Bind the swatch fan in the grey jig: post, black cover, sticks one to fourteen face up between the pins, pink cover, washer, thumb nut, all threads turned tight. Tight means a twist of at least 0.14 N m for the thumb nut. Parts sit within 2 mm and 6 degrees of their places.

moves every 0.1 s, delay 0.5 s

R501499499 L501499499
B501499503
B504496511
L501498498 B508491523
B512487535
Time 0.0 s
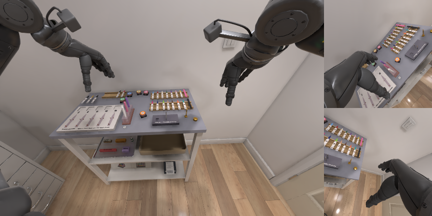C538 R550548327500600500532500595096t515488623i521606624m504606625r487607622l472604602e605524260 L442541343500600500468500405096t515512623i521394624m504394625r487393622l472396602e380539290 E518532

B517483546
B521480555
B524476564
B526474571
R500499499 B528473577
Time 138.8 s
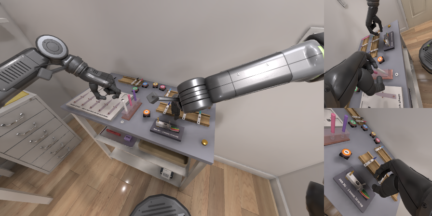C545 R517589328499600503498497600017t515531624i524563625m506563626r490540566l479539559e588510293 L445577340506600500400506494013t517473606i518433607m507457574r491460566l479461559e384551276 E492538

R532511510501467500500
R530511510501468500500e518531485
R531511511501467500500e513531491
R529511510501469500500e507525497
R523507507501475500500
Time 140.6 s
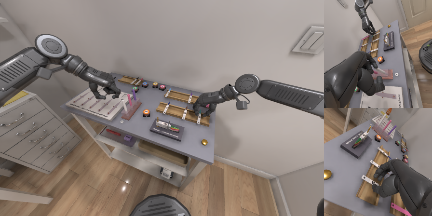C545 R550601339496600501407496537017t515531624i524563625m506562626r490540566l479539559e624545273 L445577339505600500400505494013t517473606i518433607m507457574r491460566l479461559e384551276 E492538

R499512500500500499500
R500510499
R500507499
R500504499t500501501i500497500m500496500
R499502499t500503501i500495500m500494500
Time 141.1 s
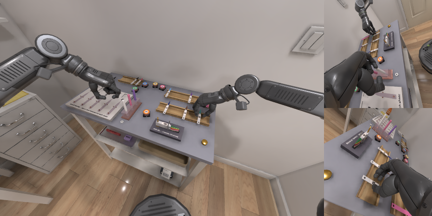C545 R550602339497600501407496537017t515531624i524563625m506562626r490540566l479539559e624545273 L445577339505600500400505494013t517473606i518433607m507457574r491460566l479461559e384551276 E492538

Rt500504500i500495500m500494499
Rt500506500i500495500m500494500
Rt500501500m500499500
Rt500505498i499499499m500498498r500500499
R500498499r500500498l500500499
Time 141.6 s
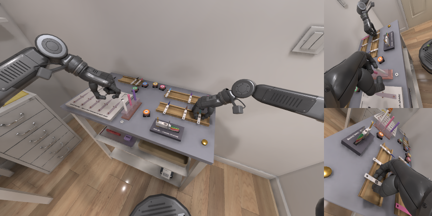C545 R550606339497600501407497537015t515531624i524562625m506560626r490540566l479539559e624546274 L445577339505600500400505494013t517473606i518433607m507457574r491460566l479461559e384551276 E492538

R500494499m500498499l500500498
R500489499r500501498
R500484499
R499482499500501500500
R495481498501505499500
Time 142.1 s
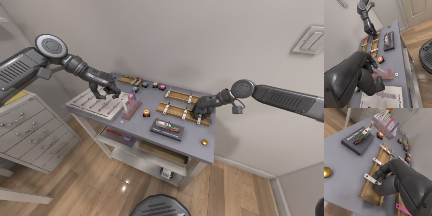C545 R550606339497600501407497537010t515533625i524558626m506557626r490540565l479539559e624546274 L445577339505600500400505494013t517473606i518433607m507457574r491460566l479461559e384551276 E492538

R489481495501511497500
R481476492502519495500
R473469490502526493500e489471508
R469468488501531491500e481464516
R467472488501533491500e473461523
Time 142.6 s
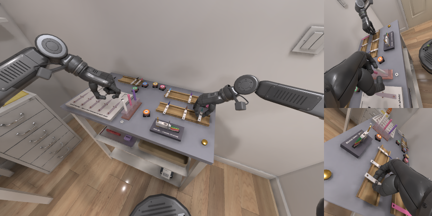C545 R550600339498600501408497539010t515533624i523559625m506558626r490541563l479539557e624545273 L445577339505600500400505494013t517473606i518433607m507457574r491460566l479461559e384551276 E492538

R468483488500533491500e465462528
R468491490499533492500
R469497490498533492500
R468499490497533492500
R468500489496533492500
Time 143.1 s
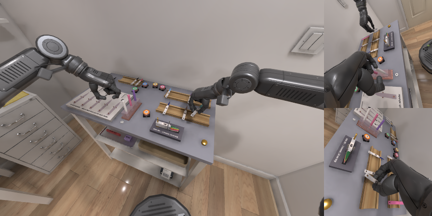C545 R540589336509600502427505568010t515533624i523559625m506558626r490541563l479539557e621536276 L445577340505600500400505494013t517473606i518433607m507457574r491460566l479461559e384551276 E492538

R469500489495533492500t500503500r500500499l500501499e434475526
R470500490494532493500e435481521
R470500490494532494500e438487517
R471500490493531495500e443494514
R473500491493529495500e449498511
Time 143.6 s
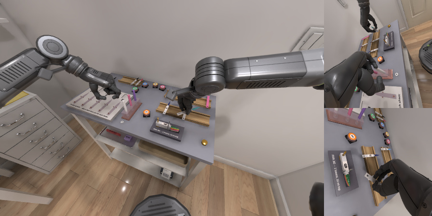C545 R524586331522597490477515596010t515533624i523559625m506558626r490541563l479539557e595517293 L445578340505600500400505494013t517473606i518433607m507457574r491460566l479461559e384551276 E492538

R479500493494524497500
R485500494496517498500
R493499496498509499500
hold
R501499499
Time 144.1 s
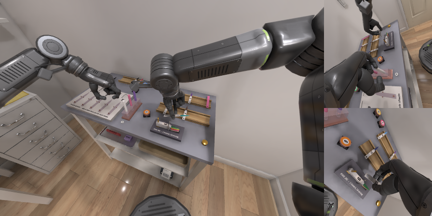C545 R512586326521593470524524594010t515533625i523559625m506557626r490541562l478540556e572511300 L445578340506600500400506494013t517473606i518433607m507457574r491460566l479461559e384551276 E492538

hold
hold
hold
hold
R503499500
